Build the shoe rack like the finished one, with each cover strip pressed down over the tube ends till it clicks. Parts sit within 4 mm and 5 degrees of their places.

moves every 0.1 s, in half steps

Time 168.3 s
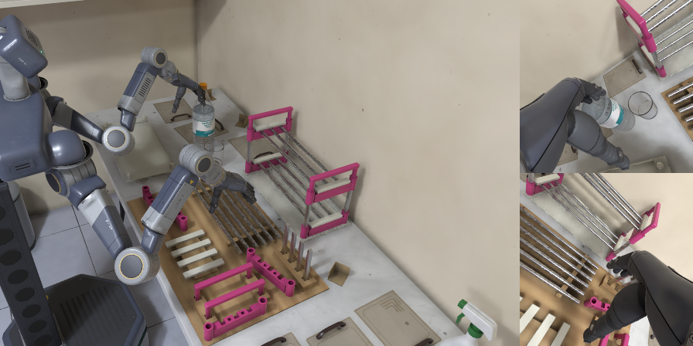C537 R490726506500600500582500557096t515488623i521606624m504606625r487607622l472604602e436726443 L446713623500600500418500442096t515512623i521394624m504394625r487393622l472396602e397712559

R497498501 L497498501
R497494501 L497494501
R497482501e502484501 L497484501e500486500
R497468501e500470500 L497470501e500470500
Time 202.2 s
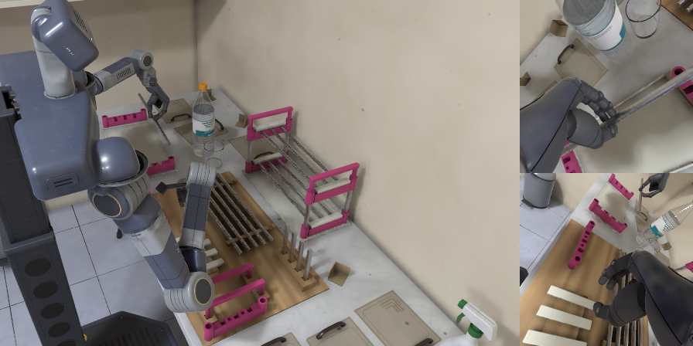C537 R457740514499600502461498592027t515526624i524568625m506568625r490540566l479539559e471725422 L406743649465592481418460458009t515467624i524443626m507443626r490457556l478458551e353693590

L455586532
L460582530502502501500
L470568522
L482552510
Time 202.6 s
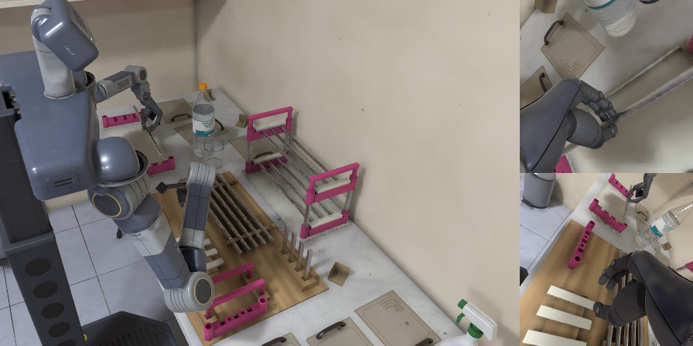C537 R457740514499600502461498592027t515526624i524568625m506568625r490540566l479539559e471725422 L397761655464591481418460459009t515467624i524443626m507443626r490457556l478458551e357698589

L492526503502500501500
hold
hold
hold
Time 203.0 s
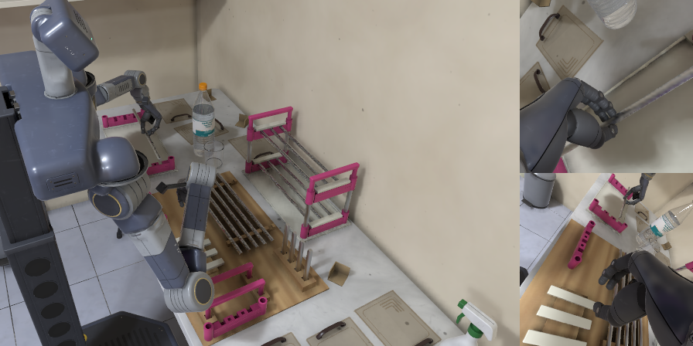C537 R457740514499600502461498592027t515526624i524568625m506568625r490540566l479539559e471725422 L396765656464591482418459459009t515467624i524443626m507443626r490457556l478458551e358699589

hold
hold
L502496496
L503496497
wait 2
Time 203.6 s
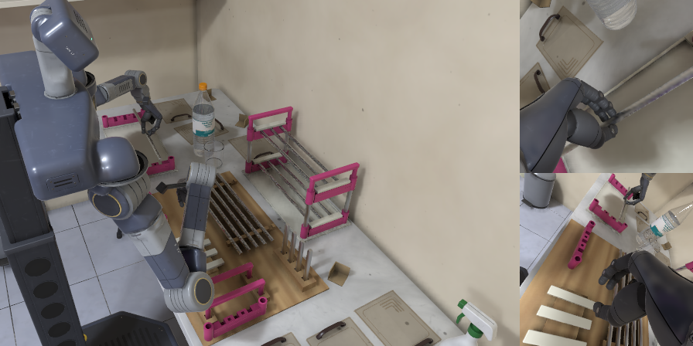C537 R457740514499600502461498592027t515526624i524568625m506568625r490540566l479539559e471725422 L397765656464591482418459459009t515467624i524443626m507443626r490457556l478458551e358699589

hold
L496500498504500502500
L496504498507500503500e492498499
L497510497
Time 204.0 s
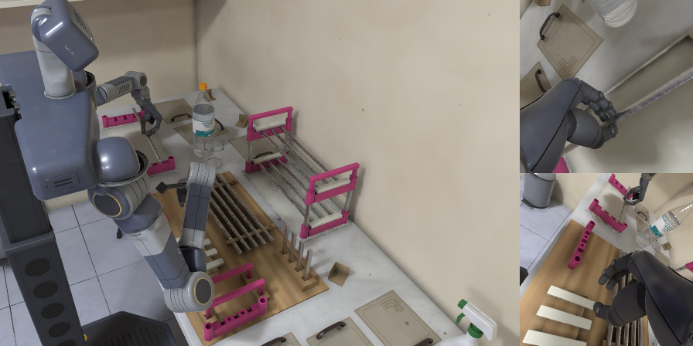C537 R457740514499600502461498592027t515526624i524568625m506568625r490540566l479539559e471725422 L396766656462591485419459458009t515467624i524443626m507443626r490457556l478458551e357699588

L500514496504500502500
L501516494
L504510491500500500500
L501510494496500498500
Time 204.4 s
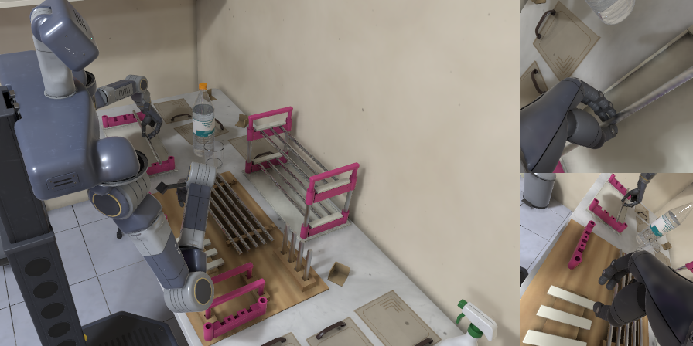C537 R457740514499600502461498592027t515526624i524568625m506568625r490540566l479539559e471725422 L397769655462591485419459457009t515467624i524443626m507443626r490457556l478458551e357700588

L499512497493500497500
hold
L501500498t502491497i499504498m499506497
hold
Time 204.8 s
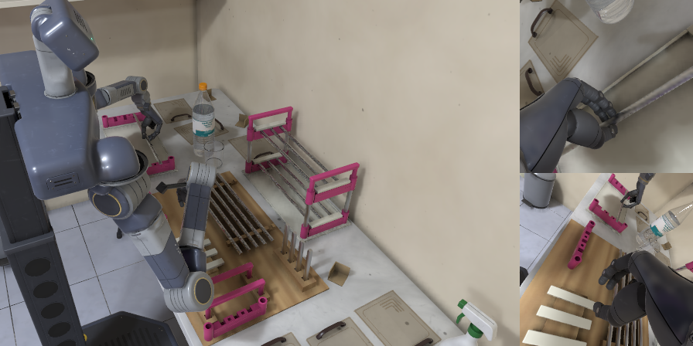C537 R457740514499600502461498592027t515526624i524568625m506568625r490540566l479539559e471725422 L396771656463591482419459459009t515467624i524443625m506443626r490457556l478458551e359700588

hold
hold
Le496490505
Le491480509
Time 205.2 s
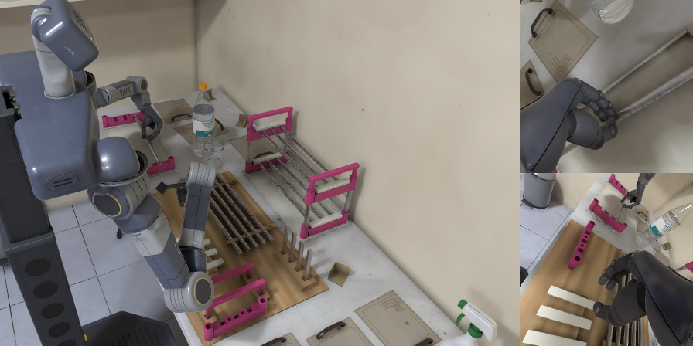C537 R457740514499600502461498592027t515526624i524568625m506568625r490540566l479539559e471725422 L396771656463591482419459459009t515467624i524443625m506443625r490457556l478458551e359699589

Le491476511
Le493480510
hold
hold
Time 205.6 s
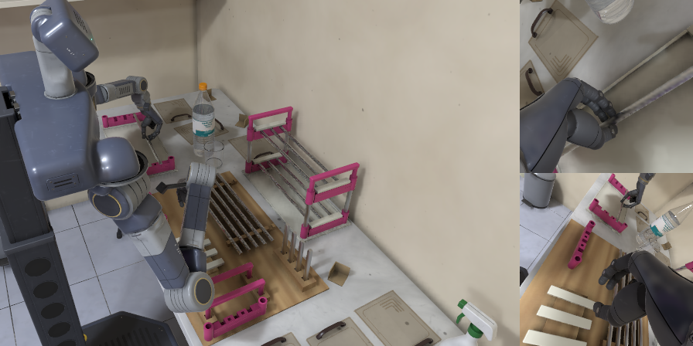C537 R457740514499600502461498592027t515526624i524568625m506568625r490540566l479539559e471725422 L396771656463591482419459459009t515467624i524443625m506443625r490457556l478458551e357695591

hold
L499504497t501495499i500502500m500503499
L498510499t500499500i500501500m500501500
Lt500501500i500499500m500499500
Lt500502500i500497500m500497500
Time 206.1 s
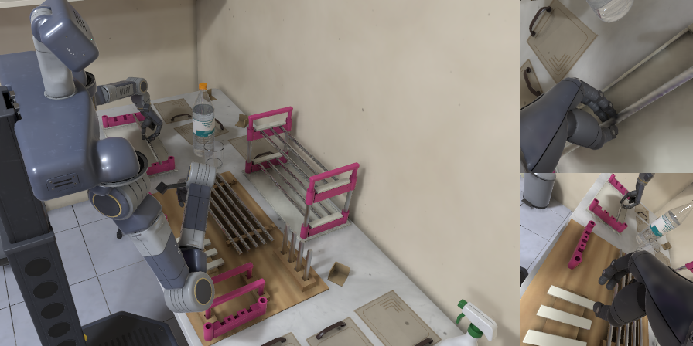C537 R457740514499600502461498592027t515526624i524568625m506568625r490540566l479539559e471725422 L396772656463591482419459459011t515468625i524443625m506443625r490457556l478458551e358696591

Lt500503500i500495500m500496500
L499498497t500507500i500492500m500491500r500501502l500501501
L499494497t500506500i500493500m500492500r500500504l501502503
L499486497t500503500i500495500r500501504l501502505
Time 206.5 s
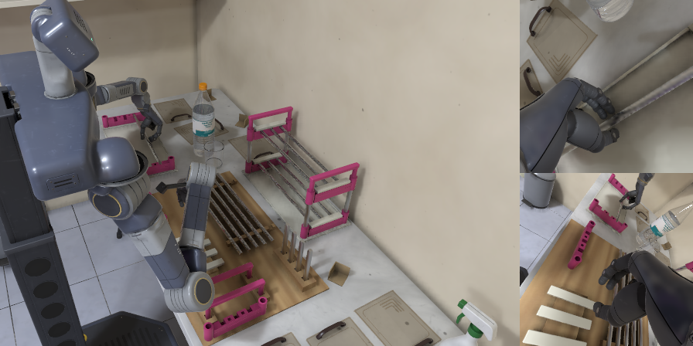C537 R457740514499600502461498592027t515526624i524568625m506568625r490540566l479539559e471725422 L396772656463591482419459459022t515473625i524436625m506436625r490458557l478459552e358696590

L499466497i500497500r500502507
L503444493
L517426481501500498500r500501505l500500502e472472503
L532416468
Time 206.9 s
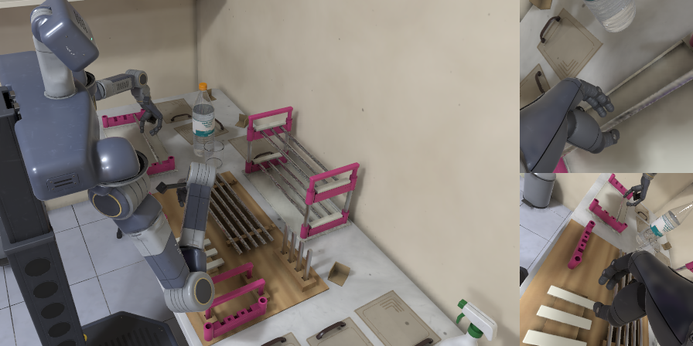C537 R457740514499600502461498592027t515526624i524568625m506568625r490540566l479539559e471725422 L398761654464592483418460459027t515475625i524432625m506433625r490460565l478461557e353692591

L544416456499498497500l500500502
L553420449
L557422447501498498500l501500502
L557422447e498474510
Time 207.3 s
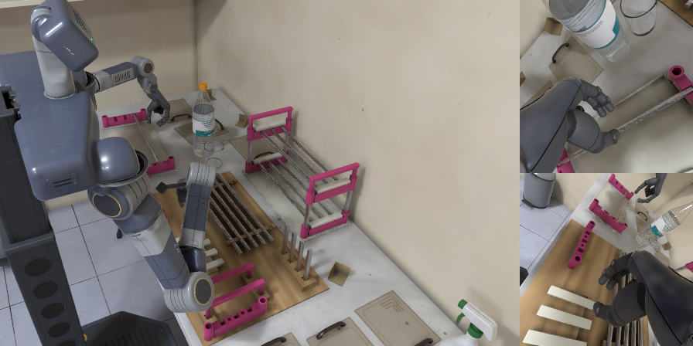C537 R457740514499600502461498592027t515526624i524568625m506568625r490540566l479539559e471725422 L409744644465592483418461457027t515475625i524432625m506433625r490460566l478461559e349688591

L555422446e502468514
L555424446499500497500e510470516
L557424447e517472516
L557422447499498497500e522472519
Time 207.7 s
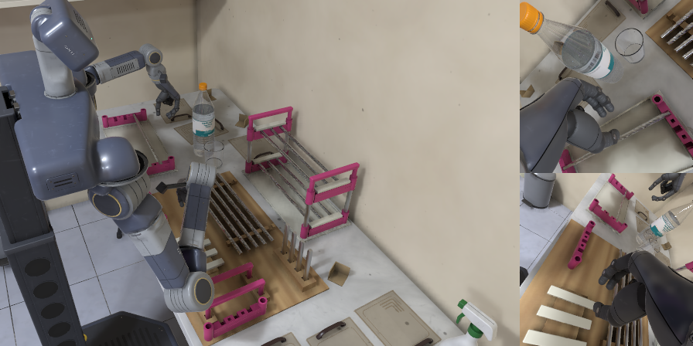C537 R457740514499600502461498592027t515526624i524568625m506568625r490540566l479539559e471725422 L422727633467593483418463457027t515475625i524432625m506433625r490460566l479461559e351681594

L558424445501498498500e526468520
L558432445e532468521
L562456440501500498500e537480519
L567486438500498496500e544498515
